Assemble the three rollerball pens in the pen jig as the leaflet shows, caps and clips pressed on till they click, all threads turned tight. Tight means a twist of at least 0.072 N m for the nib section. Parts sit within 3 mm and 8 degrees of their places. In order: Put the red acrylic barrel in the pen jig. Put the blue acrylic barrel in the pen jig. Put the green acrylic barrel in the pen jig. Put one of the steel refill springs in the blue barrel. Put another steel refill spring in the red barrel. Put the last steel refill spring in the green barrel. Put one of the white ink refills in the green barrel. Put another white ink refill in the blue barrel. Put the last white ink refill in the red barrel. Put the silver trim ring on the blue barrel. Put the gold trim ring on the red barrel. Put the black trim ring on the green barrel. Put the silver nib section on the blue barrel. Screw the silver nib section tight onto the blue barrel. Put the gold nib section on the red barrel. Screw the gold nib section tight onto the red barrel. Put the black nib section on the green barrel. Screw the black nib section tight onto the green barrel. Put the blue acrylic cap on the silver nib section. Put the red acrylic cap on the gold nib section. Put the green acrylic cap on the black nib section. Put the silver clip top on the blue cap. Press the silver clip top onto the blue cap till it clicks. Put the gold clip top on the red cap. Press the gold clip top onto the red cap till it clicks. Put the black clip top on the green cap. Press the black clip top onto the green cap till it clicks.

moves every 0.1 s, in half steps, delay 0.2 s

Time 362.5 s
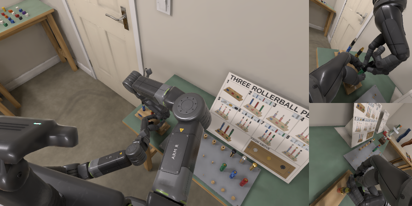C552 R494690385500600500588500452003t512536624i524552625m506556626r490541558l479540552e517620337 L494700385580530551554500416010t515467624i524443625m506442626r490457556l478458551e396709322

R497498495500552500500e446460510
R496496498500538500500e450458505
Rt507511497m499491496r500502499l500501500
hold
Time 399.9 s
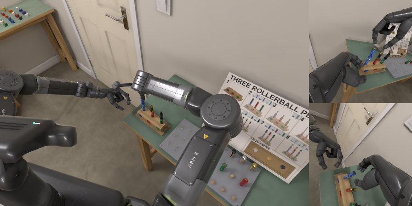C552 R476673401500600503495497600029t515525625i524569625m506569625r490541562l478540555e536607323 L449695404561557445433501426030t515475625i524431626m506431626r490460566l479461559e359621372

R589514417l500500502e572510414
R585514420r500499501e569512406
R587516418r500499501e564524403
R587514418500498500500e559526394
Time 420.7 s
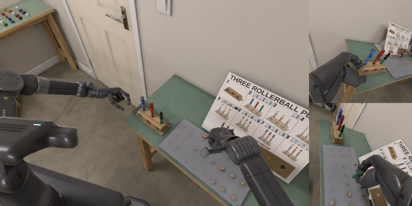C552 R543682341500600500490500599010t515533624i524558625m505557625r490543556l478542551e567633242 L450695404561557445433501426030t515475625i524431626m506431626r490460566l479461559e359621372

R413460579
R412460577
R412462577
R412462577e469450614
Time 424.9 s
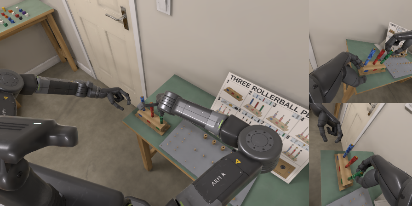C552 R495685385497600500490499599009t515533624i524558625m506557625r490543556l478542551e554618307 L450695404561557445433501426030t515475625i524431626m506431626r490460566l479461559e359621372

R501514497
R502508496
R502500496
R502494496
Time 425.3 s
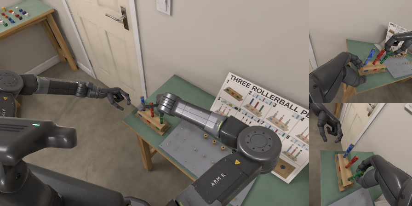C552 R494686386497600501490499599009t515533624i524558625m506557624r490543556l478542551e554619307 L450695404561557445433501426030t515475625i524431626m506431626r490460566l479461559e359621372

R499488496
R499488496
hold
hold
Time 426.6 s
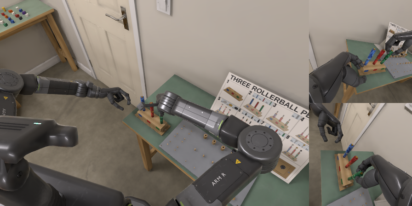C552 R495685385497600500490500600010t516533624i524559626m506558625r490543556l478542551e555619307 L450695404561557445433501426030t515475625i524431626m506431626r490460566l479461559e359621372

R501498497500502500500t501505499i499497499m500498499
R501498497500504500500t501500500i499500500m501500500
R499498498500506500500t500499500i500501500m500501500
R499498498500508500500t500499500i500502500m500502500
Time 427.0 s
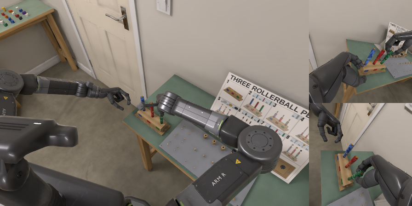C552 R495685385497600500491500600011t516532625i524559626m506558625r490543556l478542551e555619307 L450695404561557445433501426030t515475625i524431626m506431626r490460566l479461559e359621372

R499490498t500498500i500502500m499503500
R501474497t500498500i500503500m500503500
R502452499t500492500i500509500m500510500r500498504l500499503e500474493
R505436497t499495500r500499503e501464484
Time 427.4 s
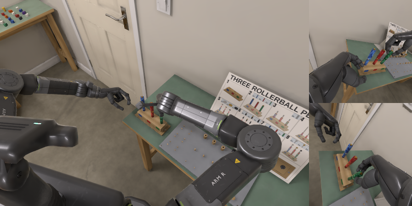C552 R495684385497600500495500600015t516530625i524561626m506560625r490543556l478542551e554619307 L450695404561557445433501426030t515475625i524431626m506431626r490460566l479461559e359621372

R525438483r500498507l501498506
R556458464r500500504
R583488448r500500504l500500503
R597506440500498500500r500500502l500500502
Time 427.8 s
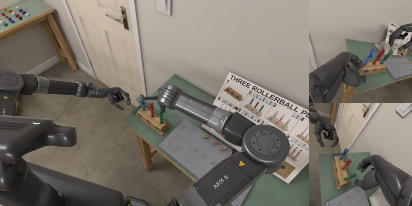C552 R497673384497600500495500600029t515525625i524569626m506569625r490541561l479540556e555613304 L449695404561557445433501426030t515475625i524431626m506431626r490460566l479461559e359621372

R601520438499498498500r500500502l500500502e543528403
R601524438e536526400
R599522439501498497500r500499501
R599520442r500499501
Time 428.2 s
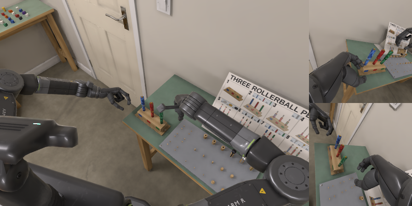C552 R516675373497600500494500600030t515524625i524570626m506570625r490541564l478539559e564617287 L450695404561557445433501426030t515475625i524431626m506431626r490460566l479461559e359621372

R599522439499498498500
R599522439499498498500
R601522438r500500501
R599522439499498498500
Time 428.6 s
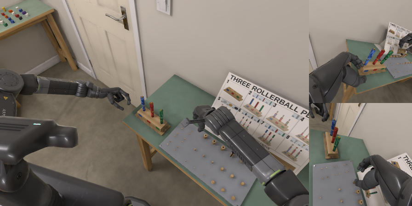C552 R535680362498600500493500600030t515524625i524570626m506570625r490540565l478540559e569624267 L450695404561557445433501426030t515475625i524431626m506431626r490460566l479461559e359621372

R599522439499498498500
R599520439
R599522439501498497500
R599522439
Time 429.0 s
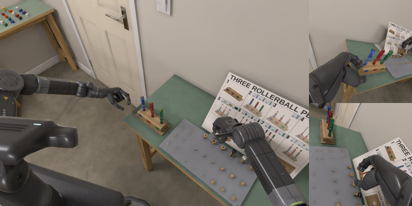C552 R555684350499600500491500600030t515524625i524570626m506570625r490540566l478540559e569630251 L450695404561557445433501426030t515475625i524431626m506431626r490460566l479461559e359621372

R592528444
R580542450499498498500
R556552464
R530554480
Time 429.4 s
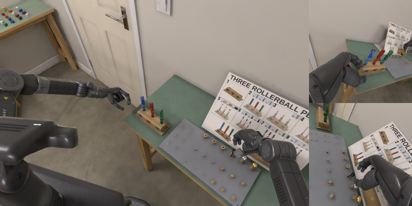C552 R574690339499600501491499600030t515524625i524570626m506570625r490540566l478540559e567634240 L450695404561557445433501426030t515475625i524431626m506431626r490460566l479461559e359621372

R508544494
R499534498
R497520499
hold
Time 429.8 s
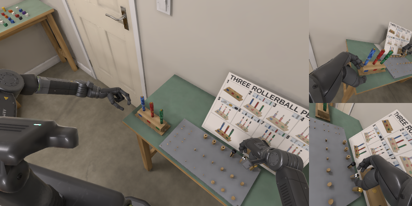C552 R580700336500600500490500599030t515524625i524570626m506570625r490540566l478540559e566635238 L450695404561557445433501426030t515475625i524431626m506431626r490460566l479461559e359621372

R497500499
hold
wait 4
R496496501
hold
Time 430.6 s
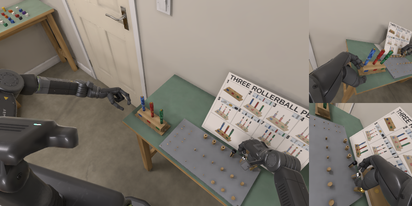C552 R580702336500600500490500599030t515524625i524570626m506570625r490540566l478540559e567635239 L450695404561557445433501426030t515475625i524431626m506431626r490460566l479461559e359621372

hold
hold
Rt500504500i500495500m500497500
Rt500506500i500493500m500495500
Rt500506500i500493500m500495500
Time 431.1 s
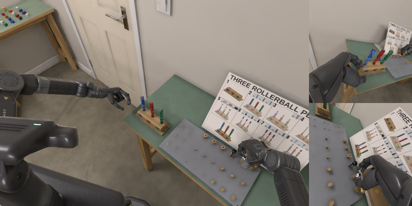C552 R580702336500600500490500599030t515524625i524570626m506570625r490540566l478540559e567635239 L450695404561557445433501426030t515475625i524431626m506431626r490460566l479461559e359621372

Rt500505500i500493500m500495500
Rt500505500i500493500m500495500
Rt500505500i500493500m500495500
Rt500500499i500493500m500495500
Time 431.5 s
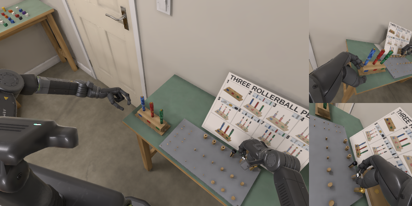C552 R580702336500600500490500599016t515531625i524561626m506563625r490540566l478540559e567635239 L450695404561557445433501426030t515475625i524431626m506431626r490460566l479461559e359621372

Rt500499499i500497499m500495500
Rt500505498i499496498m500499499
Rt501511498i499496498m500499499r500500499l501500499
Rt501515497i499495498m500498498r500500497l501500497
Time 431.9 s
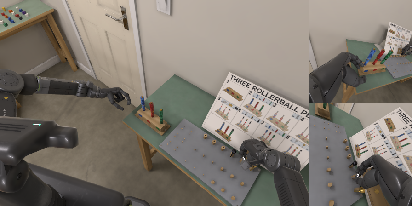C552 R579702336500600500490500599012t515530625i524555626m506558626r490540566l478540559e567635239 L450695404561557445433501426030t515475625i524431626m506431626r490460566l479461559e359621372

Rt501512497
Ri498494498m500496498r500500497
Rr500500497l500500498
R497496499l500500498
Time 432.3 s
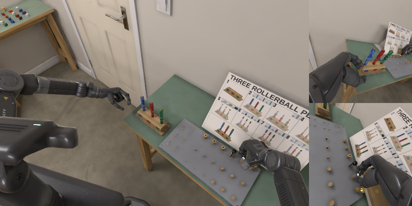C552 R580702336500600500490500599009t515533624i525556626m506560625r490540563l479540557e567635239 L450695404561557445433501426030t515475625i524431626m506431626r490460566l479461559e359621372

R497488499r500500497l500500498
R497480499r500500497l500501498
R499472498
R499470498r500501497l500501498
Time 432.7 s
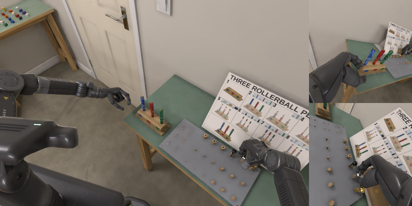C552 R579701336500600500490500599009t515533624i524556626m506560625r490540560l479540554e567635239 L450695404561557445433501426030t515475625i524431626m506431626r490460566l479461559e359621372

R499470498
R497472499
R497472499m500495498r499501499l500501499
R497472499
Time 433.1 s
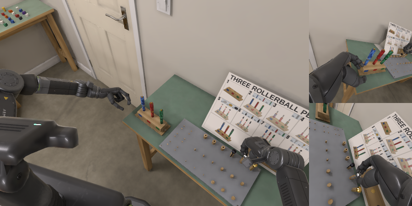C552 R580696336500600500490500599009t515533624i524556626m506560625r490541557l478541552e566635238 L450695404561557445433501426030t515475625i524431626m506431626r490460566l479461559e359621372

R497472499
R497468499t502510498r500502499
R494460502
R483450507
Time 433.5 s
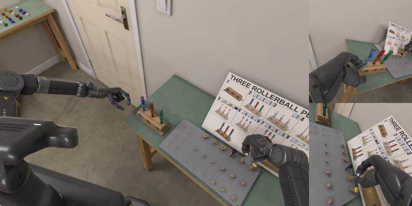C552 R579691336500600500490500599009t515533624i524556626m506560625r490542557l478542551e566635237 L450695404561557445433501426030t515475625i524431626m506431626r490460566l479461559e359621372

R457446525
R428450544
R409462558
R400470563
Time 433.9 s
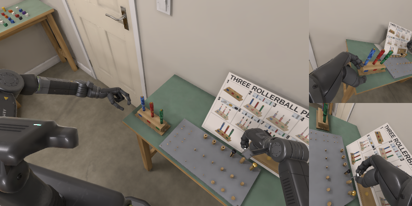C552 R575683339500600500490500599009t515533625i524556626m506559625r490543556l478542551e566634238 L450695404561557445433501426030t515475625i524431626m506431626r490460566l479461559e359621372

R396474564
R394474565
R394476565e509472581
R396476564e505466589
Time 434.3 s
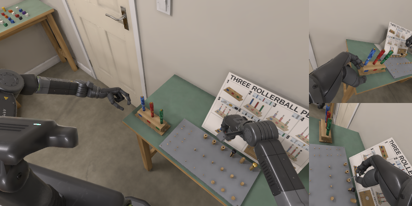C552 R556677351500600500490500599009t515533625i524556626m506559625r490543556l478542551e569631248 L450695404561557445433501426030t515475625i524431626m506431626r490460566l479461559e359621372

R396474564e498464593
R396476564e492468598
R396474564e485468602
R394474565e478466605
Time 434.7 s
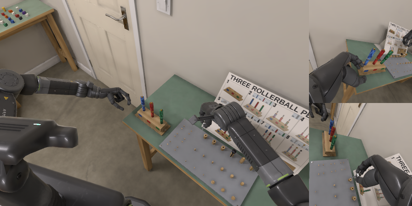C552 R536673364500600500490500599009t515533625i524556626m506559625r490543556l478542551e569626265 L450695404561557445433501426030t515475625i524431626m506431626r490460566l479461559e359621373

R396474564e467464608
R398476563
R399476565
R399476565
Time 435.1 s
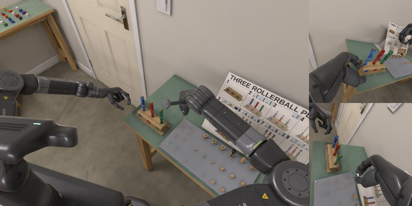C552 R516668376500600500490500599009t515533625i524556626m506559625r490543556l478542551e565619285 L450695404561557445433501426030t515475625i524431626m506431626r490460566l479461559e359621372

R398476563
R398474563e431474594
R398474563e423472589
R398476563e417474584
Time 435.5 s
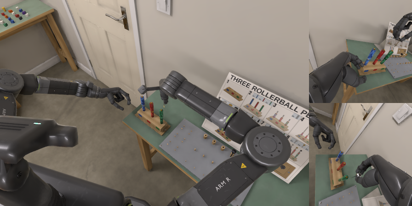C552 R497664389500600499490501599009t515533625i524556626m506559625r490543556l478542551e555614304 L450695404561557445433501426030t515475625i524431626m506431626r490460566l479461559e359621372

R401488561
R410504557
R440530536
R472552516
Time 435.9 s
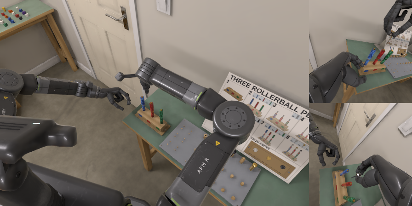C552 R477661401500600499490501599009t515533625i524556626m506559625r490543556l478542551e540610321 L450695404561557445433501426030t515475625i524431626m506431626r490460566l479461559e359621372

R496560501
R502552499
R502540496e499516506
R501530497
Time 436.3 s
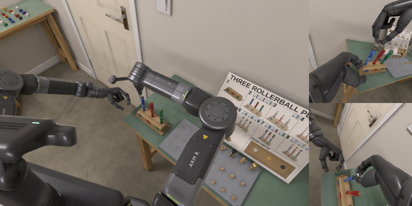C552 R471671405500600500490500599009t515533625i524556626m506559625r490543556l478542551e533614327 L450695404561557445433501426030t515475625i524431626m506431626r490460566l479461559e359621372

R501516497
hold
hold
hold
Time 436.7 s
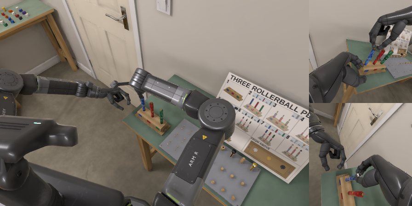C552 R471676405500600500490500599009t515533625i524556626m506559625r490543556l478542551e533617328 L449695404561557445433501426030t515475625i524431626m506431626r490460566l479461559e359621372

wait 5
R504498495t500511497i499494498
hold
hold
R502498499t501509497i499495498m500496498
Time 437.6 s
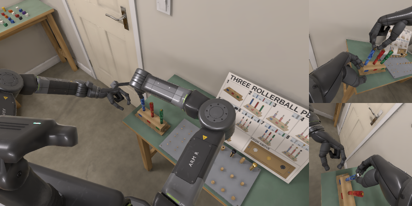C552 R472676405500600500490500599009t515533625i524556626m506559625r490543556l478542551e533617328 L450695404561557445433501426030t515475625i524431626m506431626r490460566l479461559e359621372

Rt501508498i499496499r500499501
Rl501499501
R501498497500498500500r500499502
R501498497500494500500m500497499
